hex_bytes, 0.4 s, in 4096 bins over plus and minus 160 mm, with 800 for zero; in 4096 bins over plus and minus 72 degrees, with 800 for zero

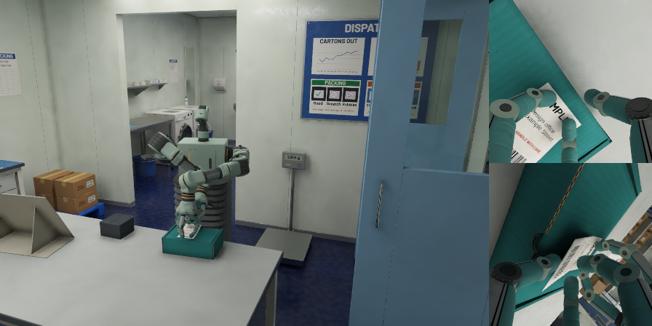R -229 713 1558, -15 67 -73, -14 -74 -65, 21, tips 0 -21 147, 15 8 146, -15 10 146. L -251 722 1456, -7 97 -24, -25 -26 -93, 36, tips 0 26 146, 22 -14 147, -22 -15 147. Base. Camera 1619, 0 26 97, 100 -1 0

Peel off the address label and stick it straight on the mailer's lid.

7FE75D75B800800800D9F8008137FB8008008007F38017FB7FF7FC7FB800800800B6780080080080C8128007F980E7F2800800800
